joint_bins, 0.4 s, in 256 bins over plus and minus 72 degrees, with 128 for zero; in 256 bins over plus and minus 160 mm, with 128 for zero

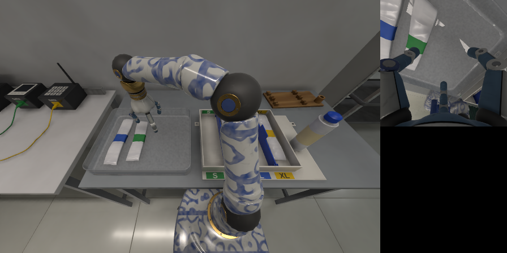R joints -12 26 48 83 -23 80 152, 398 332 131, 5 -3 -100, -1 -100 3, 104, tips 0 -60 147, 52 30 147, -52 30 147. Torso joints 463. Base. Head 0 52. Camera 16 151 569, 62 0 -78, 0 -100 0

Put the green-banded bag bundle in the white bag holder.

111 145 126 115 118 129 139 188 128 128 128 128 128 128 128 128 128 128 128 128 128 128 128
